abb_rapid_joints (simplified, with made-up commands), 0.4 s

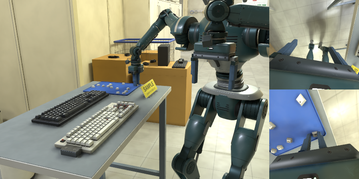R joints 62 134 -107 117 -89 48 61, 72 -560 22, 0 0 -100, -99 -16 0, 23. L joints 101 38 -88 92 -81 98 -125, 489 170 228, 0 0 -100, 0 -100 0, 110. Torso joints 387. Base. Camera 1171 509 419, -68 -68 -28, -70 72 -3
T_ROB_R: MoveAbsJ [62.1,133.9,-107.5,117.5,-88.7,47.9,60.6], v10, fine, tool0;
T_ROB_R: g_MoveTo 23.0;
T_ROB_L: MoveAbsJ [100.9,37.6,-88.4,91.9,-81.0,97.9,-124.9], v10, fine, tool0;
T_ROB_L: g_MoveTo 110.0;
Set_torso [386.8];
Set_base [0.0,0.0,0.0];

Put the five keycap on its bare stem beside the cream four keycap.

T_ROB_R: MoveAbsJ [62.3,133.2,-108.6,116.9,-89.1,47.0,60.7], v20, fine, tool0;
Set_base [0.1,0.0,0.0];
